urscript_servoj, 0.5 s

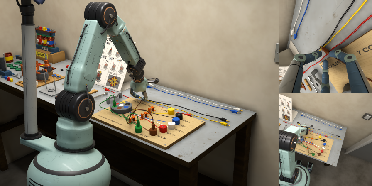R joints 2 16 124 86 16 91, 492 49 41, 49 25 -84, -86 -3 -51, 24, tips 0 -20 147, 17 10 147, -17 10 147. Torso joints 241. Base. Camera -943 -977 782, 75 54 -38, 57 -82 -5
servoj([0.0370, 0.2733, 2.1638, 1.4975, 0.2810, 1.5915])
rq_move(212)
set_thumb([0.000, -0.020, 0.147])
set_index([0.017, 0.010, 0.147])
set_middle([-0.017, 0.010, 0.147])
set_torso([0.241])
set_base([0.000, 0.000, 0.0000])

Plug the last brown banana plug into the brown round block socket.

servoj([0.0410, 0.2870, 2.1635, 1.5915, 0.2905, 1.4735])
rq_move(211)
set_base([0.000, 0.000, -0.0001])
